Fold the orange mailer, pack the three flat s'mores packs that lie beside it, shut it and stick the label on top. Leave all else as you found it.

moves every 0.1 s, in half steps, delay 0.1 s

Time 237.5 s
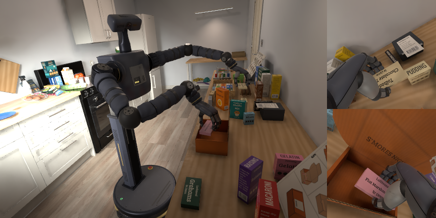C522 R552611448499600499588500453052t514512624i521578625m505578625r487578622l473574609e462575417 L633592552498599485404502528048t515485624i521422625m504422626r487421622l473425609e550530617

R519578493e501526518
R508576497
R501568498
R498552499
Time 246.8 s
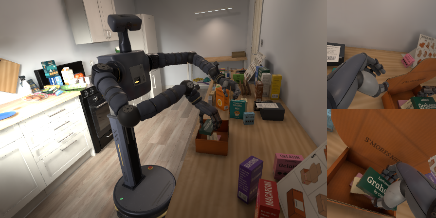C522 R552608448500600499589500453056t515512625i521583626m504582626r487582622l472579609e462572416 L591586488471553420406499534023t515471624i521435625m504431625r487432621l473430609e556544608

R498500499
L500500500
hold
hold
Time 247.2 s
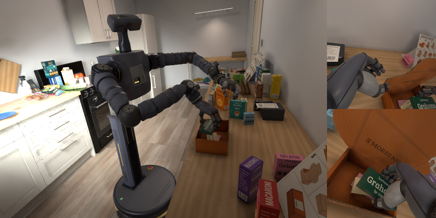C522 R552608448499600498589500454056t515512625i521583626m504582626r487582622l472579609e463572416 L591586488471553420406499534027t515474624i521432625m504432625r487432621l473430609e556544608

hold
L499498497
R500500500
hold
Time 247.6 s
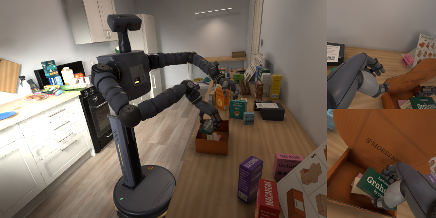C522 R552608448499600499589500454056t515512625i521583626m504582626r487582622l472579609e463572416 L590586488471553420406499534027t515474625i521432625m504432625r487432621l473430609e556544608

hold
R511532496
R519564491
R517574492
R506564496
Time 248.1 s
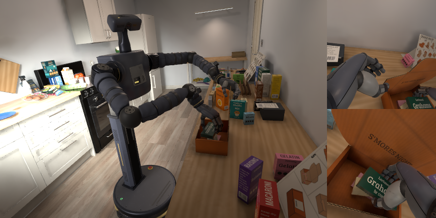C522 R554615447499600499589500454056t515512625i521583626m504582626r487582622l472579609e463575418 L590586488471553420406499534027t515474625i521432625m504432625r487432621l473430609e556544608

R501544498
R500526500t501507499i500497500m501497499
Rt500502500i500499500m500499500r500499500
R498510499t500499500i500501500m500501500r500501500l500501500
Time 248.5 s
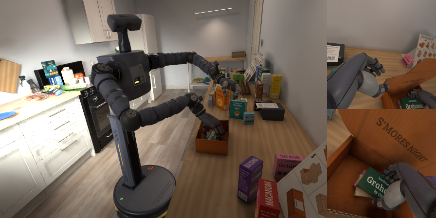C522 R555624447500600498589500454056t515512625i521583626m504582625r487582622l472579609e462579420 L590586488471553420406499534027t515474625i521432625m504432625r487432621l473430609e556544608

Rt500498500i500502500m500503500r500503500l500503500
Rt500497500i500504500m500504500r500505500l500504500
Rt500496500i500505500m500505500r500506500l500504500
Rt500496500i500503500m500504500r500508500l500509500
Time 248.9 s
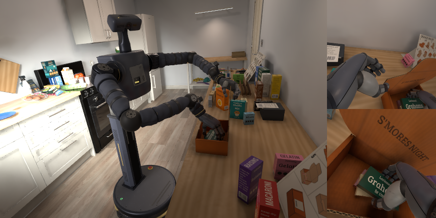C522 R555625447500600498589499454061t515509624i521585626m504585625r487582621l472582609e462579420 L590586488471553420406499534027t515474625i521432625m504432625r487432621l473430609e556544608

R500504500r500508500
R500496500
R497458503r500501500e503478488
R491420500503500499500t500501500i500501500r500497500l501498501e503462479
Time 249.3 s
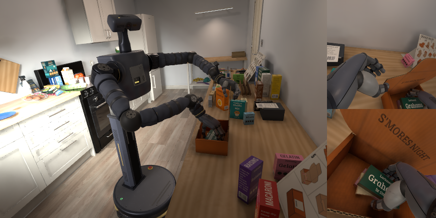C522 R555626447499600498589500454068t515506624i521588626m504588625r487591621l472591609e462580420 L591586488471553420406499534027t515474625i521432625m504432625r487432621l473430609e556544608

R483412488508498497500t501505500i500498500m500499500r500496500
R478424472515498496500t501507500i500497500m500498500r500494500l500495501
R479436449526498492500t501508500i500496500m500497500 L498500499
R484446429534496489500t500504500i500496500m500495500r500495500l500497500
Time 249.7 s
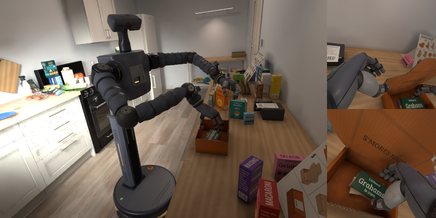C522 R552609444501600504589501454063t515509624i521587626m504588625r487587621l473588610e459573414 L591586488471553420406499534027t515474625i521432625m504432625r487432621l473430609e556544608

R486450421535496485500i500496500m500495500r500496500l500497499
R486450421536496484500t499503500i500496500m500495500r500495500
R490452421534496483500i500495500m500495500r500495500l500496500
R493454420533496480500t500504500i500495500m500495500r500495500l500495500
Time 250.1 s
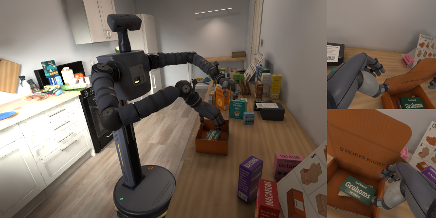C522 R549597430511595529591503458053t515514625i521582626m504582625r487581621l473583609e446570406 L590586488471553420406499534027t515474625i521432625m504432625r487432621l473430609e556544608

R499460420533498480500t500504500i500495500m500495500r500495500l500494500
R505466421533498480500i500495500m500495500r500495500
R517478429533498480500t500504500i500495500m500495500r500495500l500496500
R527490437533496482500t500504500i500494500m500495500r500495500l500495500
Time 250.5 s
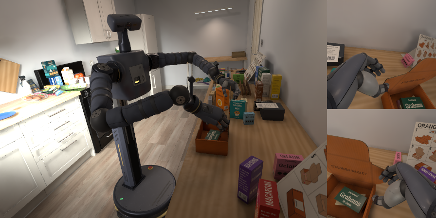C522 R550588413523582552592500460043t515518625i521576626m504576625r487575621l473577609e439569404 L590586488471553420406499534027t515474625i521432625m504432625r487432621l473430609e556544608

R533500451534494487500t500504500i500495500m500495500r500496500
R536506464535494490500t500504500i500495500m500495500r500496500l500496500
R533510476530494492500t500501500i500498500m500499500
R525508485522494495500t500506499i500496499m500499500
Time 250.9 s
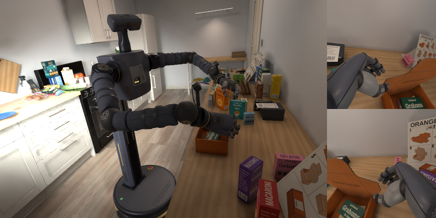C522 R557586403528563572593500464032t515523625i521569626m504570625r487570621l472572609e449571408 L590586488471553420406499534027t515474625i521432625m504432625r487432621l473430609e556544608

R512504492512496497500t500502500i500499500m500499500
Rt500506499i500497499m500498499
Rt500499500i500501500m500499500
Rt500499500
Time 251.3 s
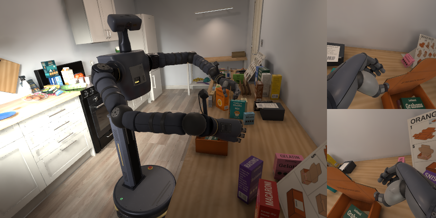C522 R560587401527554580594501467026t515527624i521567625m504568625r487568621l472571609e457570411 L590586488471553420406499534027t515474625i521432625m504432625r487432621l473430609e556544608

hold
hold
R504512515t500502500r500498500l500497500 L496510485t500497499r500503500l500503500
R510520531t501508498i500496499m500498499r500495500l500494500 L489520471t500491498i500503499m500502499r500505500l500505500
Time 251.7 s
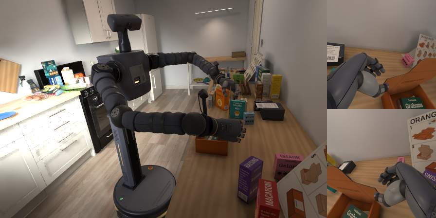C522 R560587401527554579594501467027t515526624i521567625m504568625r487568621l472570609e456570411 L590586487471553420406499534027t515474625i521432625m504432625r487432621l473430609e556544608

R513526539t500504500i500496500m500495500l500495500 L486524463t500495500i500504500m500505500
R513524534t500503500r500495500l500495500 L488522464i500507500r500505500l500505500
R508518526t499500501i500498501m500496500r500495500l500496500 L490518473t500499501i500502501m500504501r500505500l500505500
R505510518t499502501i500497501m500495500 L493510486t500497500i500504500m500505500
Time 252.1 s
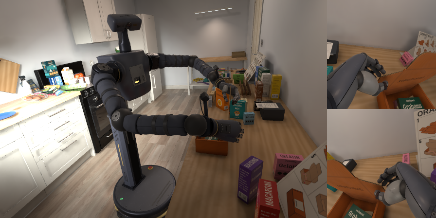C522 R562592408527554580594501467018t516531624i521564625m504564625r487563621l472565609e456575413 L588591481471553420406499534017t515468624i521436625m504436625r487437621l473435609e557551603

Rt500503500i500496500l500498500 L496504494t500498500i500501500m500501500
Rt500502500i500498500m500499500 Lt501491498i500506499m500502499
Rt501507498i500495498m500498499 Lt500499500i500502500m500502500
Rt500502500i500496500m500497500r500497500l500497500 Lt500496499i500502500m500502500r500504500l500504500
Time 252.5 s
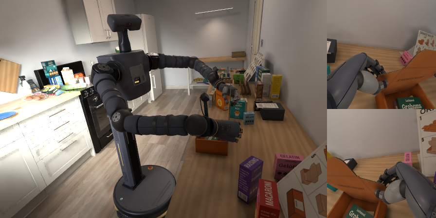C522 R563593410527554579594501467012t515533624i521560625m504560625r487559621l472561609e455576414 L587592479471553420406499534008t516463624i521441625m504439625r487441621l473439609e557553601

Rt500503500i500496500m500496500r500495500l500495500 Lt499501501i500501500m500502500r500503500
Rt499497501i500497501m500496501l500495500 Lt499498501i500504500m500505500r500505500l500506500
Ri500495500m500495500r500495500l500495500 Lr500505500l500506500
R500500500i500495500m500495500r500496500l500496500 Lt500496500i500504500m500505500r500505500l500504500
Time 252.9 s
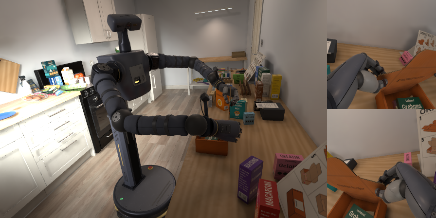C522 R563593410527554579594501467006t515535624i521556626m504556625r487555621l472557609e455576414 L587592479471553420406499534004t515462624i521444625m504443625r487445622l473444609e557553601

Rt500505499i500498499m500499499e498494495 Lt500495500i500504500m500505500r500501500
Rt502516495i500494497m500497498 Lt500499499i500504500
Rt500505500i500498500m500498500 Lt501488496i500504498m500502499r501502499l500502500
Rt501505499i500497499m500499500r501498499l500496500 Lt502478491i499509496m500504497r501503499
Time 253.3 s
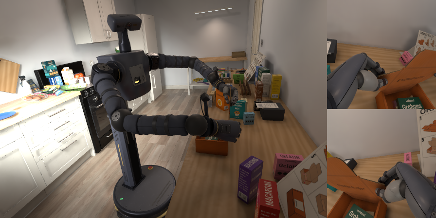C522 R563593410527554579594501467000t515538624i521552625m504552624r487552622l472553609e455575413 L587592479471553420406499534000t515462625i521447626m504447626r487447622l473447609e557553601

Rt502514494i499491496m500496498r501497499 Lt504470486i499512494m501506496r501504498
Rt503525488i499486493m501494496r501496498 Li499513494
Rt503525488m501494496l501499500 Li499514494m501508496
R497500501500504500500i498486494m501493497l501499500 L497498501499498502500t503473487
